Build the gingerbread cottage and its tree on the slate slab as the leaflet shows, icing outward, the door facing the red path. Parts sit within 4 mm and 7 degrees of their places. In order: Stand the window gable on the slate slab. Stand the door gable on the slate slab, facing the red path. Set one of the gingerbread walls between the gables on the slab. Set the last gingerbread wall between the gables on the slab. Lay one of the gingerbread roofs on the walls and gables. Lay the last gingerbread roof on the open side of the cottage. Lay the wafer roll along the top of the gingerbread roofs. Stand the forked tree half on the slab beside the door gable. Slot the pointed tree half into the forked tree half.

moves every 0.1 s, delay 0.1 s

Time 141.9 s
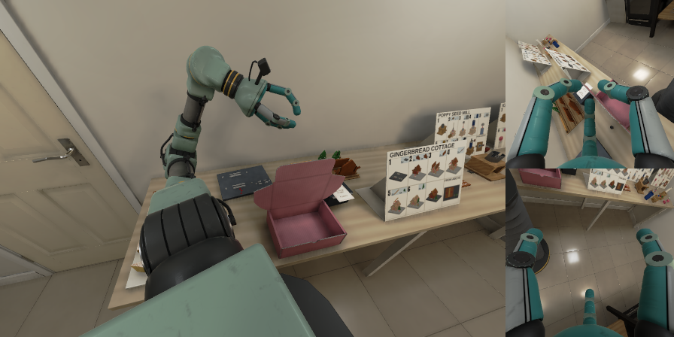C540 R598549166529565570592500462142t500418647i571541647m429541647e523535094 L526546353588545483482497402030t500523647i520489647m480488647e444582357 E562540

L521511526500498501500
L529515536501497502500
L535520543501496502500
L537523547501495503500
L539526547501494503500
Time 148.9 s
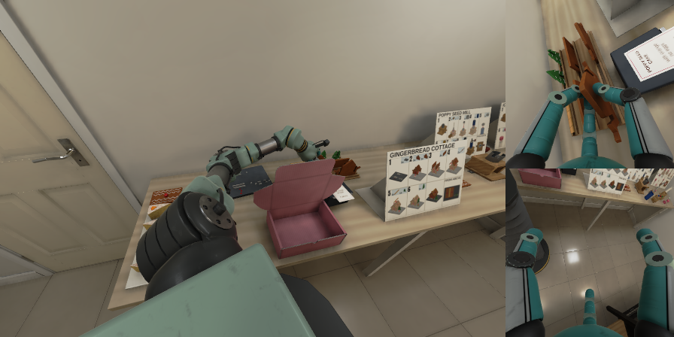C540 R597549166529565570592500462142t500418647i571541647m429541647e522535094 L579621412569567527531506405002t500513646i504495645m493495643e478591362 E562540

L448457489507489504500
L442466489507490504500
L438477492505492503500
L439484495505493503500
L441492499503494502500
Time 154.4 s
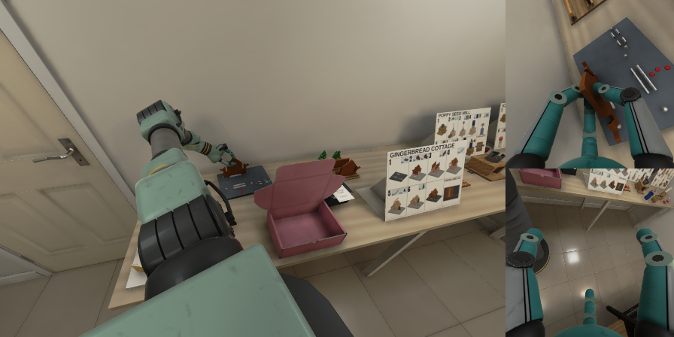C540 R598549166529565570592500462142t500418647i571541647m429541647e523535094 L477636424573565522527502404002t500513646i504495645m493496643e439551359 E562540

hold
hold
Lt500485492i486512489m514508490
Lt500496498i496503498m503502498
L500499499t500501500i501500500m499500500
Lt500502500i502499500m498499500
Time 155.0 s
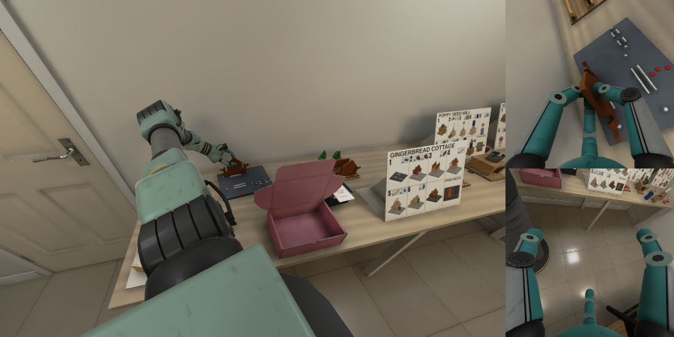C540 R598549166529565570592500462142t500418647i571541647m429541647e523535094 L477636424573565522527502404004t500515646i504495646m492495644e439551359 E562540

Lt500503500i503499500m497499500
Lt500504499i506497499m496498500
Lt500505500i511495500m495497501
Lt500503500i510496501m495497502
Lt500500501i506498501m496498502
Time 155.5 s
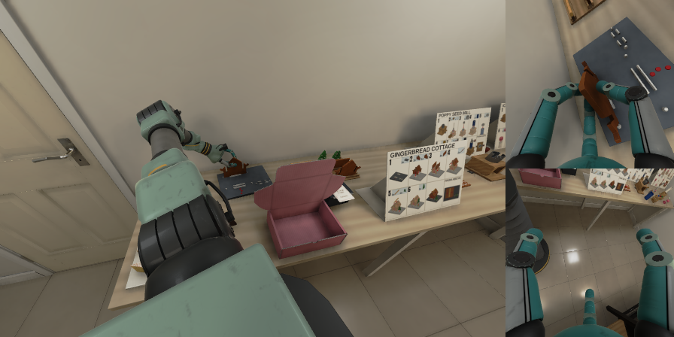C540 R598549166529565570592500462142t500418647i571541647m429541647e523535094 L477636424573565522527502404020t500521646i514490646m487492645e439551359 E562540

Lm497499502
Lm498499501
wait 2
L500493499t500503500i504499500m496498500
L500487499
L499478499
L499471498
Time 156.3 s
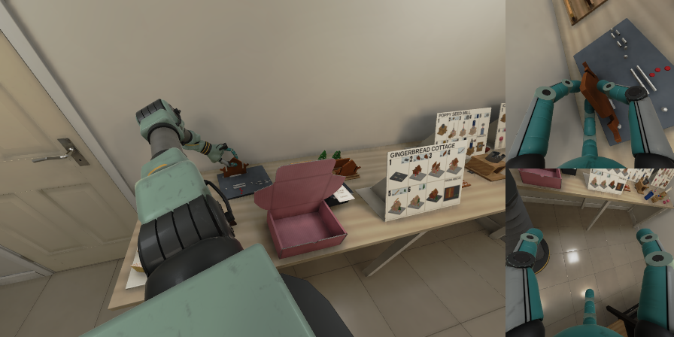C540 R598549166529565570592500462142t500418647i571541647m429541647e523535094 L477635423573565522527502404027t500522647i519489646m481489646e439549358 E562540

L501464498500500499500
L506461497
L522465493501499497500
L539472487501498495500
L552481480501498494500
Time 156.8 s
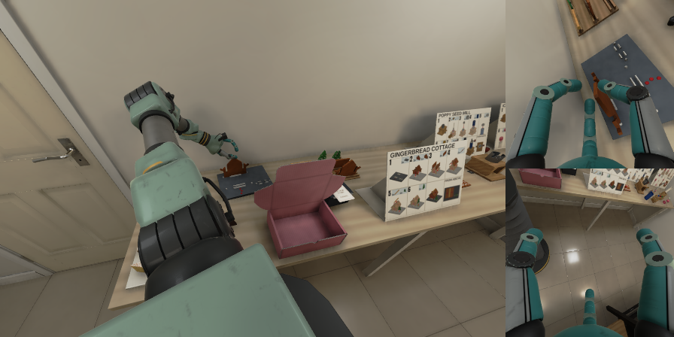C540 R598549166529565570592500462142t500418647i571541647m429541647e523535094 L481620422574564523528502404030t500523647i520489646m480489646e438535356 E562540

L555488475500498494500
L549493475500499496500
L540495479500499497500
L529496485
L520497490
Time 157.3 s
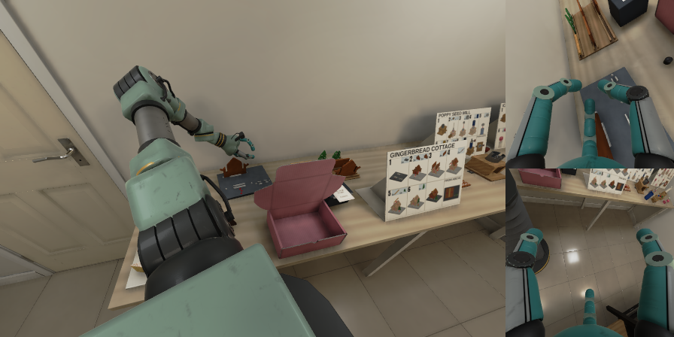C540 R598549166529565570592500462142t500418647i571541647m429541647e523535094 L500616414577559525530501405030t500523647i520489646m480489646e437531354 E562540

L511498494
hold
hold
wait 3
L499499500
hold
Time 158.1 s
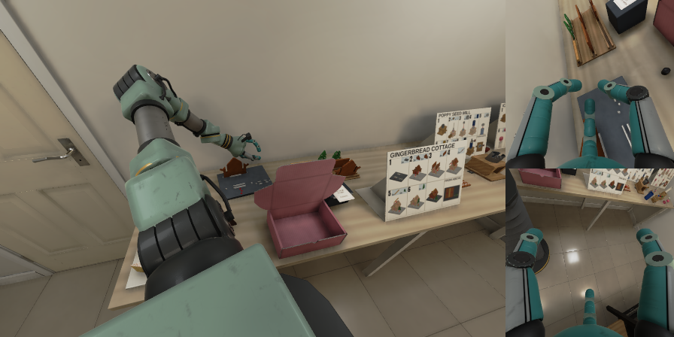C540 R598549166529565570592500462142t500418647i571541647m429541647e523535094 L506616412577558525530501405030t500523647i520489646m480489646e438530354 E562540

hold
L499499499
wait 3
B502500500
B508498500
B517496500
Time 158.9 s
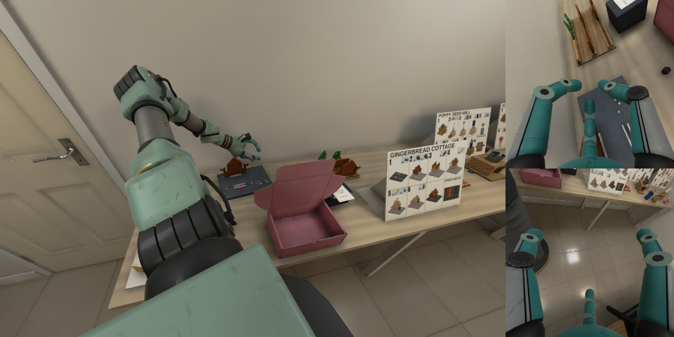C540 R598549166529565570592500462142t500418647i571541647m429541647e523535094 L506616412577558525530501405030t500523647i520489646m480489646e438531354 E562540

B527493500
L505499500 B536491500
B544489500
B551487499
B557486499
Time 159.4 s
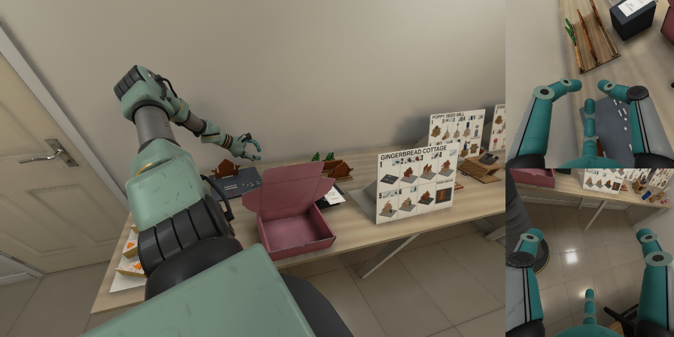C540 R598549166529565570592500462142t500418647i571541647m429541647e524535094 L507616412578558525530501405030t500523647i520489646m480489646e439531355 E562540

B562484499
B565484500
B568483500
B569483500
B569482499
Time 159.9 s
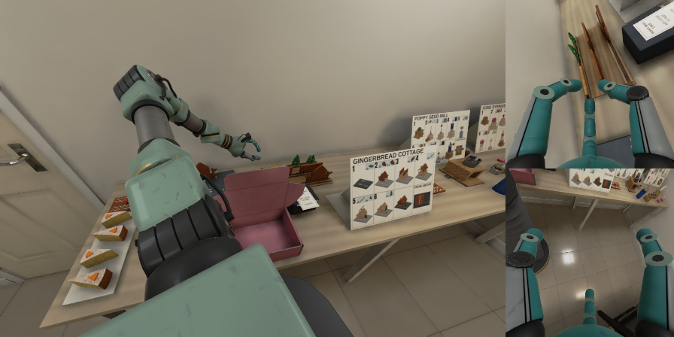C540 R598549166529565570592500462142t500418647i571541647m429541647e523535094 L506616412577558525530501405030t500523647i520489646m480489646e438531354 E562540

B567483499
B564484499
B559485500
B553487500
B547489500
